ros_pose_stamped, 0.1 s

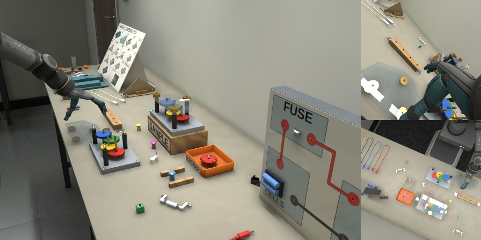R 460 217 874, 0 0 -100, 100 3 0, 81, tips 13 -23 96, 18 102 96, 3 102 97. Base. Camera 315 -887 1321, 38 84 -40, 91 -41 -1
pose: {position: {x: 0.4604, y: 0.2167, z: 0.8743}, orientation: {x: -0.698, y: -0.716, z: 0.002, w: 0.001}}
gripper: {position: 0.0806}
thumb: {thumb_x: 0.0126, thumb_y: -0.0231, thumb_z: 0.0957}
index: {index_x: 0.0178, index_y: 0.1018, index_z: 0.0964}
middle: {middle_x: 0.0030, middle_y: 0.1020, middle_z: 0.0975}
base: {forward: 0.0000, left: 0.0000, turn_left: 0.000}

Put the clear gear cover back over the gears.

pose: {position: {x: 0.4534, y: 0.2447, z: 0.8488}, orientation: {x: -0.703, y: -0.711, z: 0.000, w: 0.000}}
thumb: {thumb_x: 0.0126, thumb_y: -0.0235, thumb_z: 0.0954}
index: {index_x: 0.0179, index_y: 0.1020, index_z: 0.0962}
middle: {middle_x: 0.0031, middle_y: 0.1021, middle_z: 0.0974}
base: {forward: -0.0001, left: 0.0000, turn_left: 0.000}
